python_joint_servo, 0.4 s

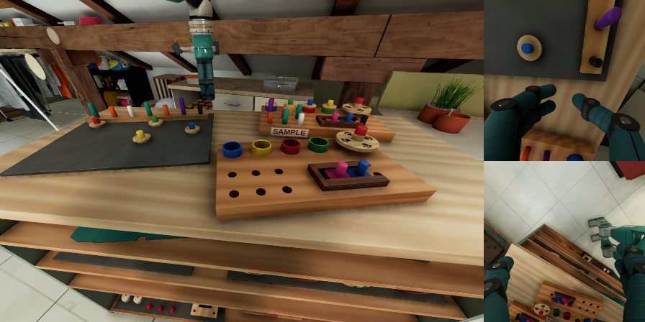R joints 94 89 -50 117 115 -106 -112, 360 -294 335, 0 1 -100, -98 21 0, 126, tips 0 -75 146, 12 74 147, -12 74 147. L joints 59 82 -50 74 -89 84 58, 477 529 105, 0 -1 -100, 61 79 0, 20, tips 0 19 146, 12 -18 147, -12 -18 146. Torso joints 472. Base. Head 46 36. Camera 169 63 239, 56 58 -59, 72 -70 0
right.servo_j([1.634, 1.552, -0.879, 2.042, 2.012, -1.854, -1.957])
right.gripper.move(0.126)
right.move_thumb(0.000, -0.075, 0.146)
right.move_index(0.012, 0.074, 0.147)
right.move_middle(-0.012, 0.074, 0.147)
left.servo_j([1.028, 1.435, -0.877, 1.292, -1.548, 1.474, 1.008])
left.gripper.move(0.020)
left.move_thumb(0.000, 0.019, 0.146)
left.move_index(0.012, -0.018, 0.147)
left.move_middle(-0.012, -0.018, 0.146)
torso.move(0.472)
base.move(0.000, 0.000, 0.000)
head.move(0.800, 0.627)

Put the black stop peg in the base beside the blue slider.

left.servo_j([1.017, 1.395, -0.883, 1.033, -1.549, 1.446, 0.775])
left.move_index(0.012, -0.019, 0.147)
head.move(0.798, 0.626)
